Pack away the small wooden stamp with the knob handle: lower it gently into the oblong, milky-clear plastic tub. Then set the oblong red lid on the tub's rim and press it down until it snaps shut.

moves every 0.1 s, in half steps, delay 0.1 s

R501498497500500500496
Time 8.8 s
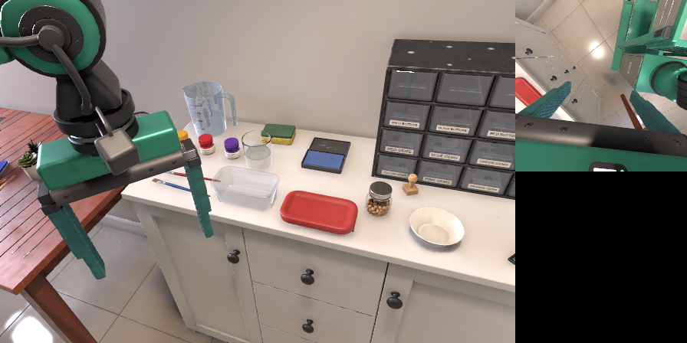C539 R461586322500600500408500460128e374501271

R516504510502502499500
R539510525504508498490
R563516542505512497500
R579518552507514496494
R588522561508516498500
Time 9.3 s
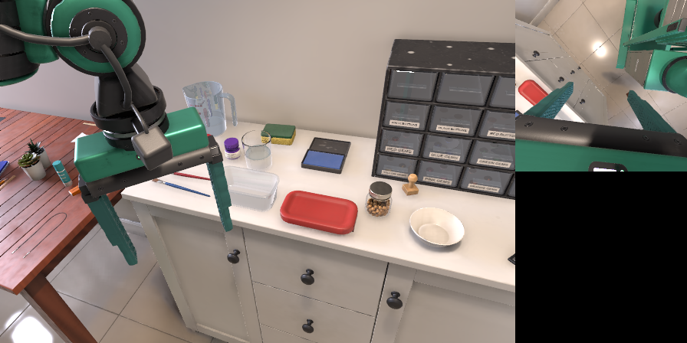C539 R473589330502600503406503467112e384499279

R591524562508518498494
R592524564509518496500
R591522562509518496494
R594522563509518496500
R594524563511518495494
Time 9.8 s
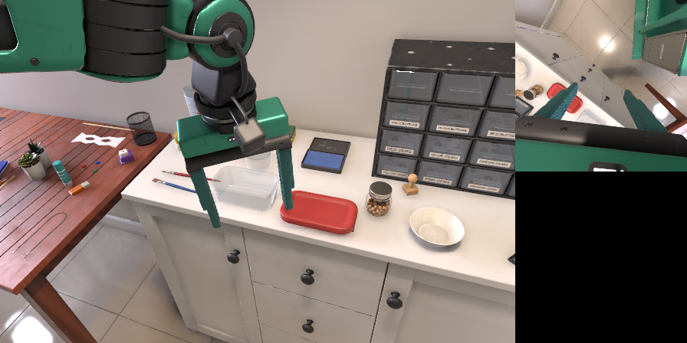C539 R496596347505600508402507484100e404502298

R592522564511518495500
R593522561509518496494
R594524565509518496500
R591522562509518496493
R591520562509518496500
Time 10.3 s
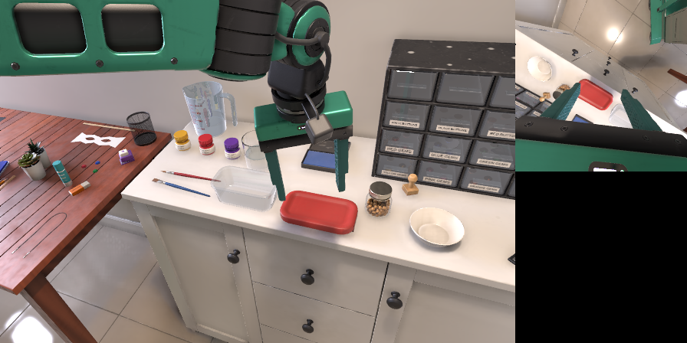C539 R520602365510598514401510501081e425510311

R593520561509516496494
R594522563511516495500
R592522564511518495494
R594522565509518496500
R594522565509518496493
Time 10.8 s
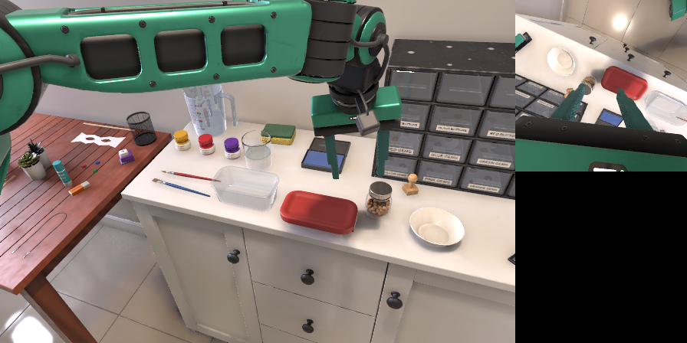C539 R544608382516597519402513517069e447524319

R593522561508520494500
R590522560510520493494
R588526561511520495500
R579530552509518496500
R565538546507512496500
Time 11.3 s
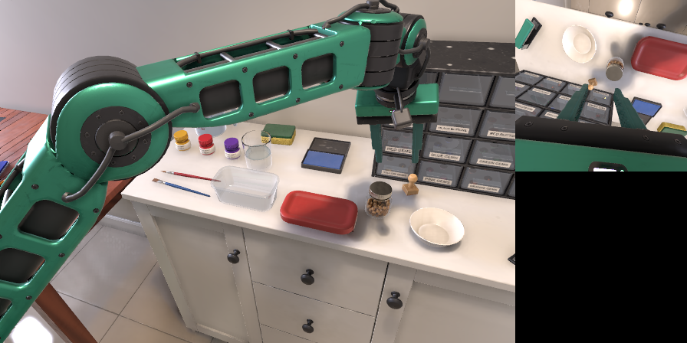C539 R567615398523595523407514535056e465545327

R554544538
R541544529
R525542519
R513526509
hold
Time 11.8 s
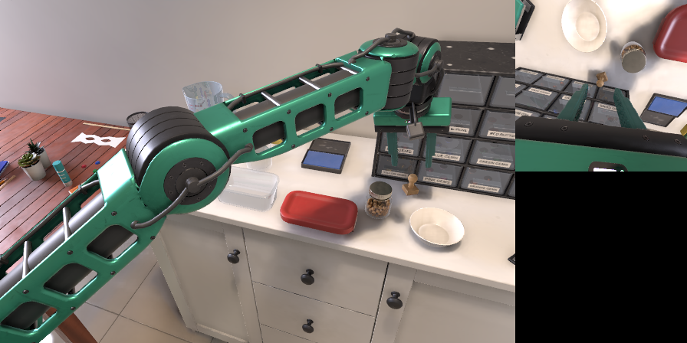C539 R576626405524594524408514538056e474560332

hold
hold
hold
hold
hold
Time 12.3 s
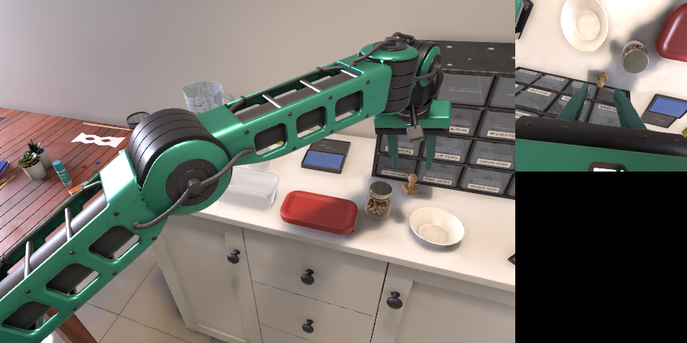C539 R576626405525594524408515538056e474560332

R503498496
hold
hold
hold
R508524503499500498490
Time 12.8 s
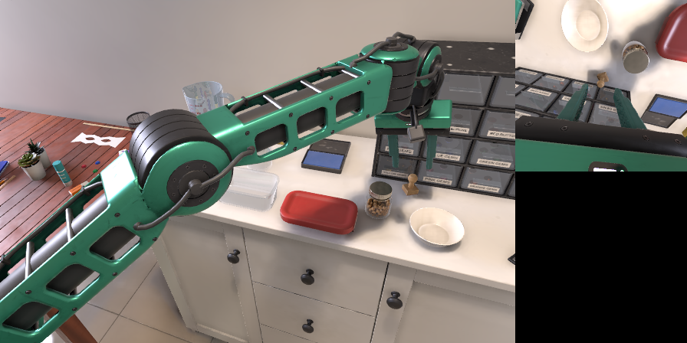C539 R576626405525594524408514537056e474561332

R514550511499500498488
R519568515
R518560514500502500500
R514552511
R511538508
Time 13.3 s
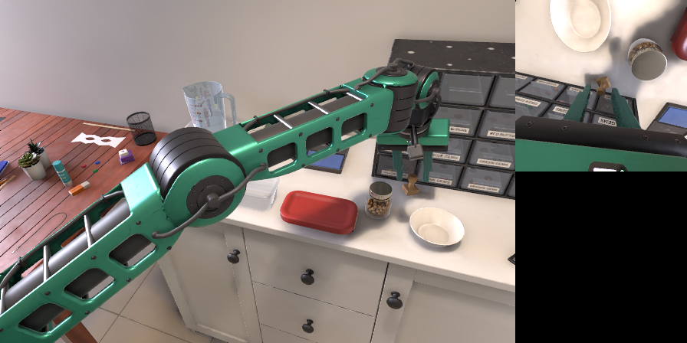C539 R580641408525594523409515538044e478571336

R508518503
hold
hold
hold
R499498498500500500460
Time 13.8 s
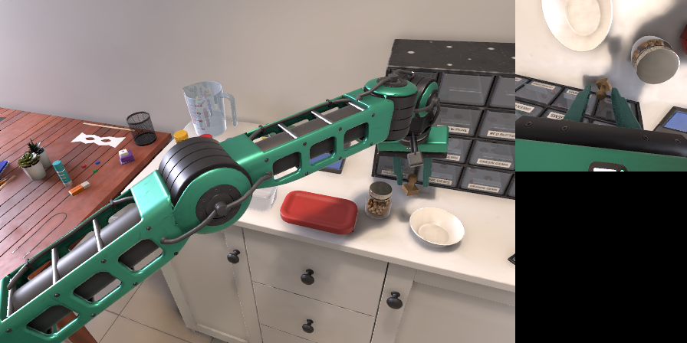C539 R581643409525594523409515538044e479574336

R499498498500500500460
R501500497500500500460
hold
R501500497
R499498498500500500480
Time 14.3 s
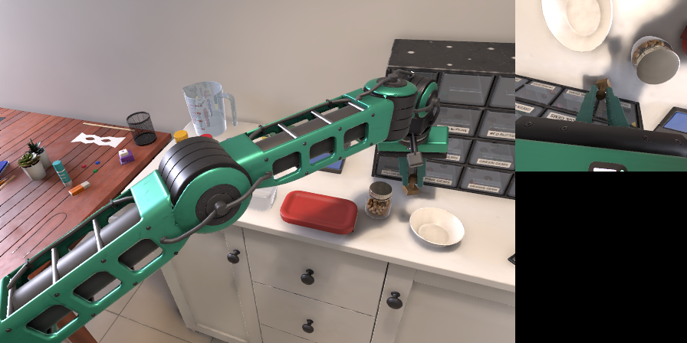C539 R581644409525594523409515538019e479574336

hold
hold
R497484495
R493458490
R486430485
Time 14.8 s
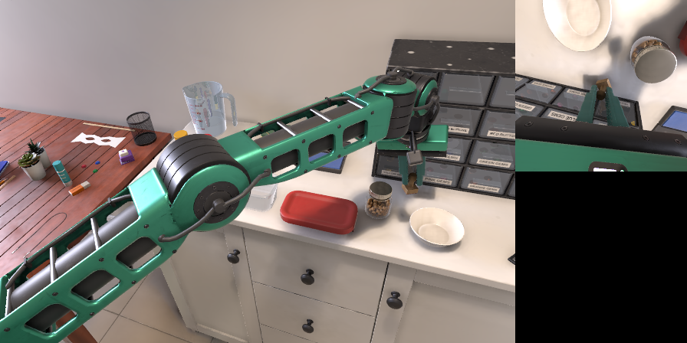C539 R580640408526594523409516538019e478571336

R478412482
R463412485501496502500
R448430490501488502500
R442456495500480500500
R443478501500470500500
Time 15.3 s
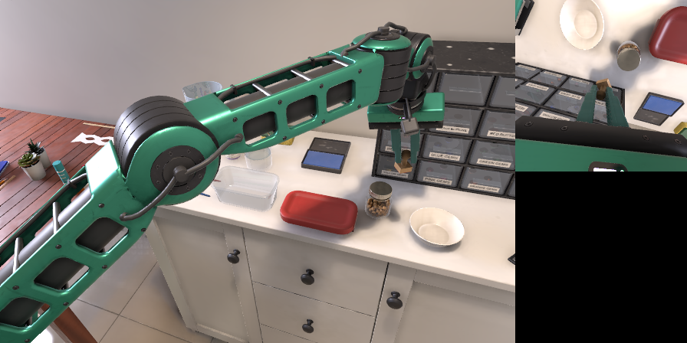C539 R570621406524594525406516531019e469552331

R439492503499464503500
R429498506499462503500
R423500507501462502500
R419500507500460500500
R419500507500462500500
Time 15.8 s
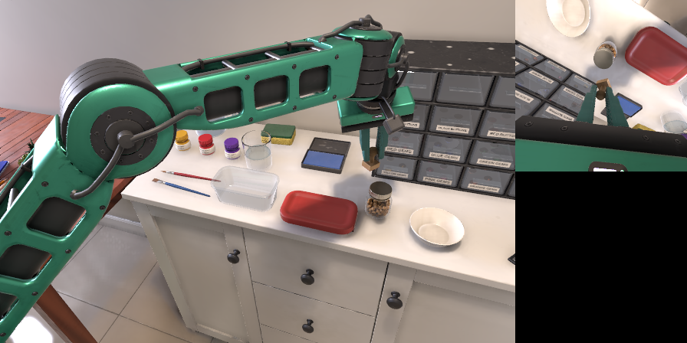C539 R551620407514594531401516497019e460539328

R418502509501462502500
R419500504501462502500
R420502506499462503500e468476507
R419500507498462501500
R420502506499462503500
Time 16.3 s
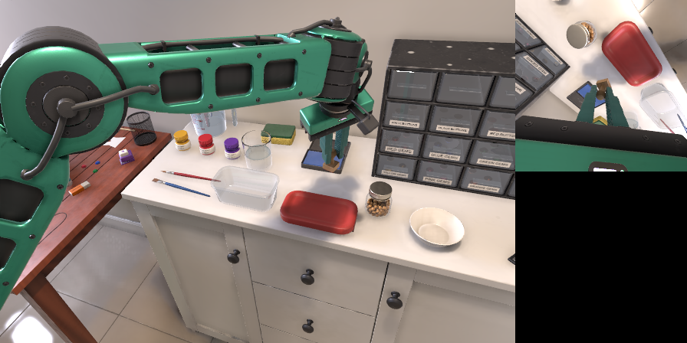C539 R529621410502594534408515463019e451530326

R420500506501462502500
R419500504501462502500
R419500504500462500500
R418500505498462501500
R420500506499462503500
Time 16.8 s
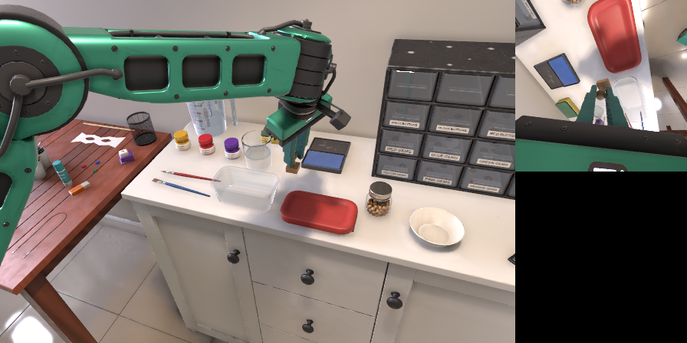C539 R507622412490594533426515434019e443525327

R419500504501462502500
R421502503501462502500
R424500504500464500500
R432500502498468501500
R445500501500474500500
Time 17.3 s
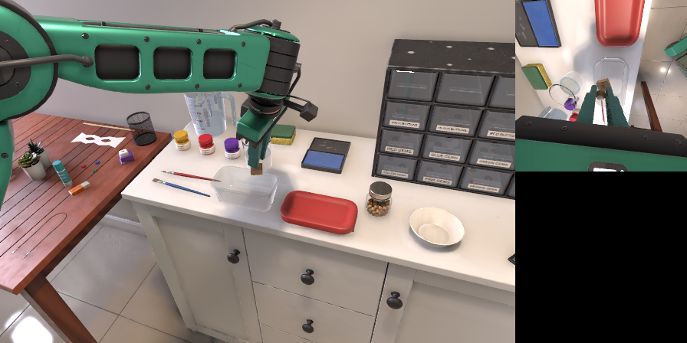C539 R486622413480594528452515414019e436522329

R462502501501482502500
hold
R499498498498498501500
hold
R501498497500500500500
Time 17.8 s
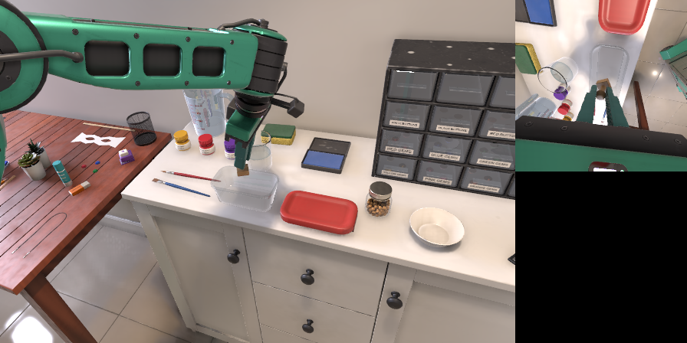C539 R481623413477594525460514410019e435521330

R502508499
R502528499
R503546501
R503554501
R503554501
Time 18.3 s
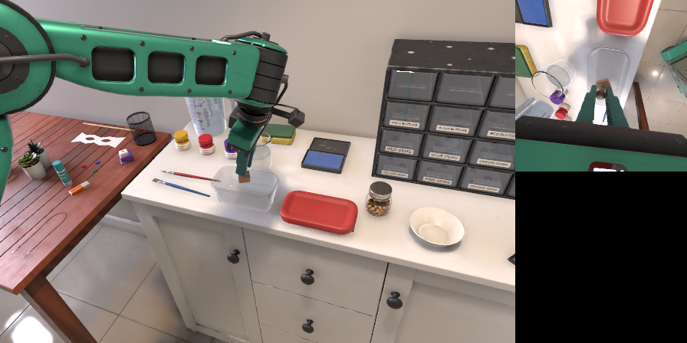C539 R481631414477594525459514410019e435523333

R501548502502500499500
R502538499
R502530499
R502520499
R499512498
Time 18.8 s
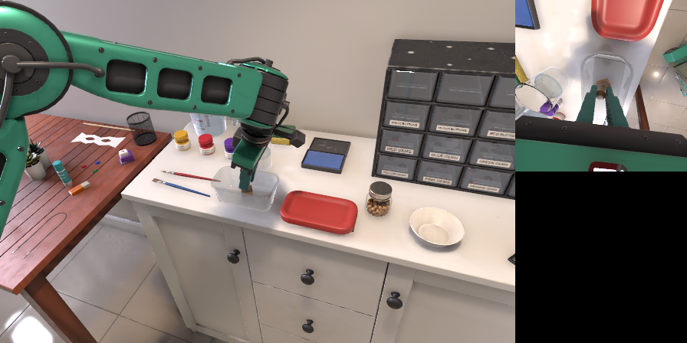C539 R482641414477594526460515410019e436526336

R501508497
R502504499
R502502499500500500514
hold
R501500497
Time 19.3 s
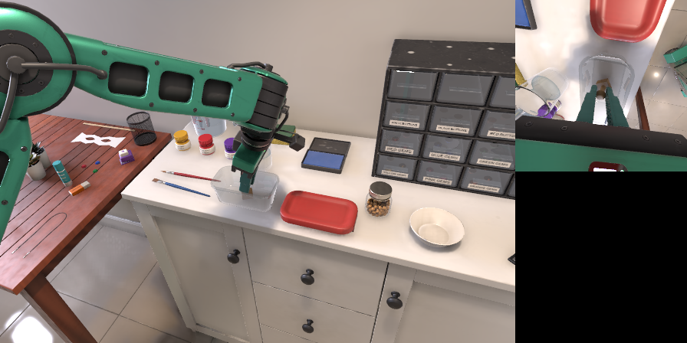C539 R482643414477594526459515410019e436526337

hold
hold
hold
hold
hold
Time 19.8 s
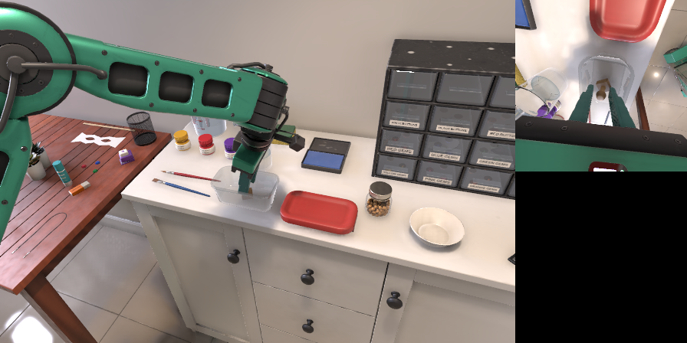C539 R482643414477594526459515410033e436526337

R501472497
R505444496
R519422488499500498500
R538424481496500497533
R565446468489500492500
